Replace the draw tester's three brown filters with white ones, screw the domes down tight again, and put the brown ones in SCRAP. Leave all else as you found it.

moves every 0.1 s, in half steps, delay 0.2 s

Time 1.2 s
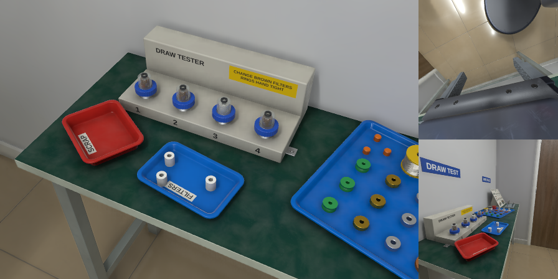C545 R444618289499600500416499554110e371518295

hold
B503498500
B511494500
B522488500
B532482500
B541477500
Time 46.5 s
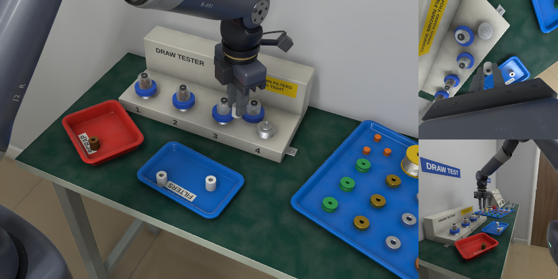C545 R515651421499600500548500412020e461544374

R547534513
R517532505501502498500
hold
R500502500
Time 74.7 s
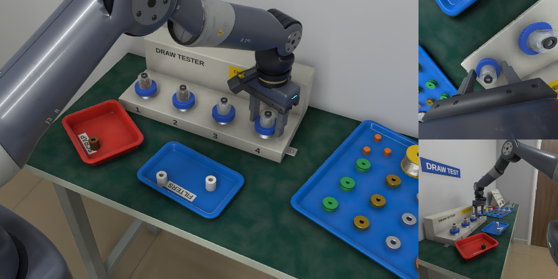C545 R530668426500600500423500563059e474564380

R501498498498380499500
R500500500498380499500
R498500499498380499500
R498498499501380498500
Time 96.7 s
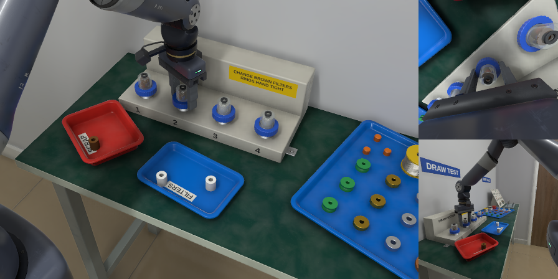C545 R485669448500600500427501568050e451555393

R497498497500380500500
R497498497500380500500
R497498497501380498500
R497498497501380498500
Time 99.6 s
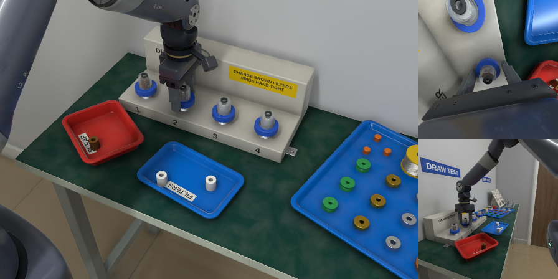C545 R484669448500600500446500416060e451554393

R499500497500618500500
R499498497502618501500
R499498497502620501500
R501498498502620501500
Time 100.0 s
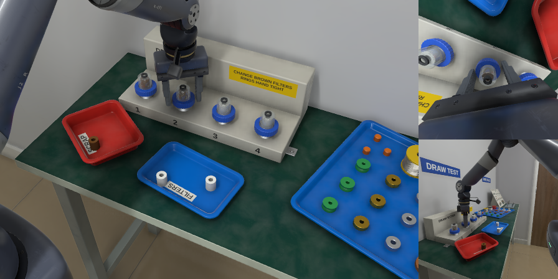C545 R484669448500600500400500490060e450554393

R501498498501620503500
R499498497501620503500
R499498497500620500500
R499498497500620500500
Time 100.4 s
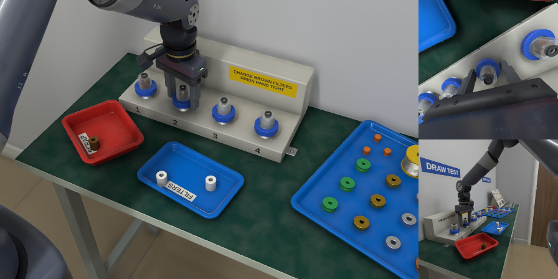C545 R484669448500600500430500572060e451554393

R500498500502620501500
R501498498502620501500
R499498497501620503500
R499498497501618503500
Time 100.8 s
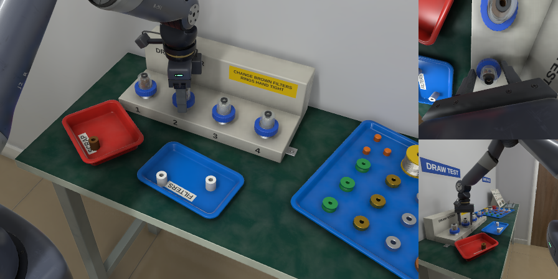C545 R484669448500600500513500599060e450554393

R501498498500618500500
R501500498500620500500
R499500497502620501500
R499498497502622501500
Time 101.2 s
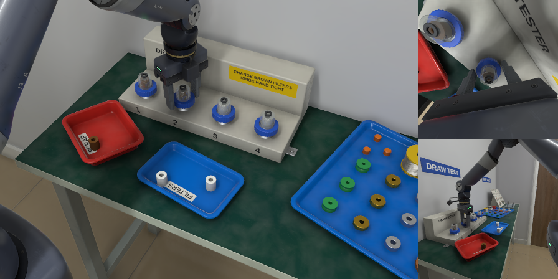C545 R484669448500600500586500552060e451555393

R499496497500592500500
R500498500500546500500
hold
R499498497
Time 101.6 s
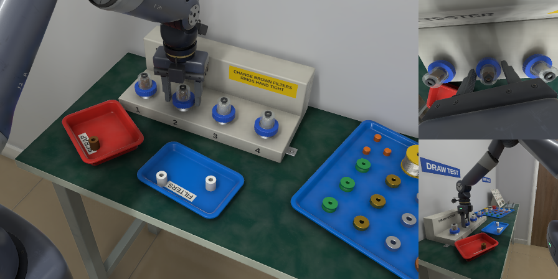C545 R484669448500600500598500478060e451554393

hold
hold
R501498498500500500486
hold
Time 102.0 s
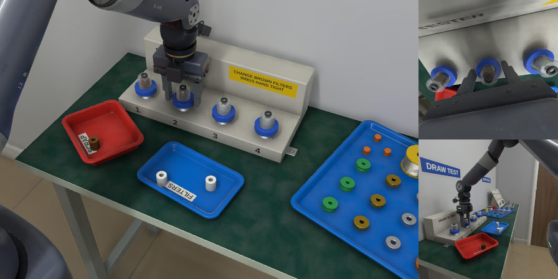C545 R484669448500600500594500467060e450554393

hold
hold
hold
R498500499500500500494
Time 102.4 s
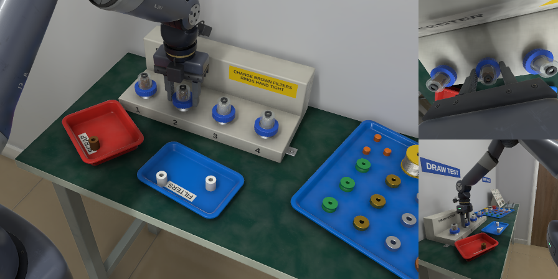C545 R484669448500600500594500467050e451554393

R498498499500472500500
R498498499500426500500
R499498497500392500500
R499498497500380500500
R498498499498380499500
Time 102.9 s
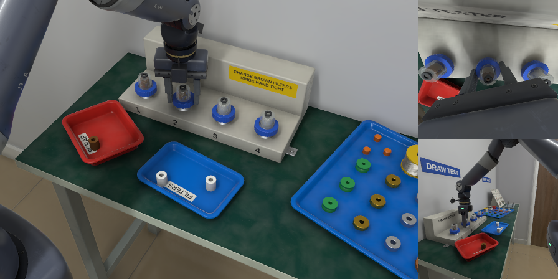C545 R484669448500600500600500491050e451554393

R498498499499380497500
R496498498501380498500
R496498498501380498500
R497498497501380498500
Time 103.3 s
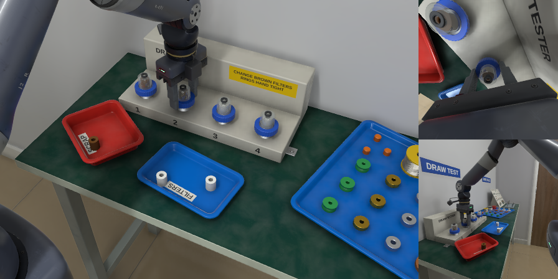C545 R484669448500600500560501580050e451555393

R497498497501380498500
R497498497501380498500
R497498497501380498500
R497498497500380500500
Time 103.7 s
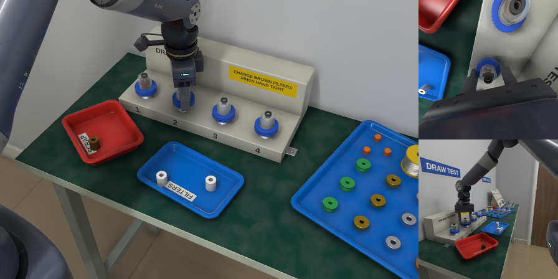C545 R485669448500600500474500597050e451555393

R497498497500382500500
R497498497500380500500
R497498497498380499500
R497498497499380497500
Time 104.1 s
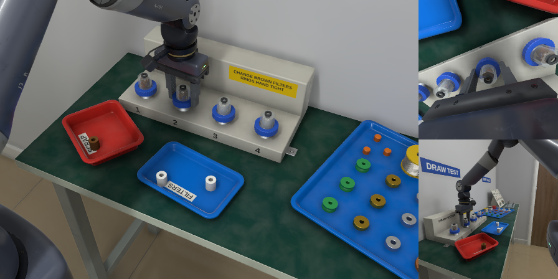C545 R484668448500600500408500540050e451554393

R498498495499378497500
R498498495499380497500
R500498496499380497500
R500498496499380497500
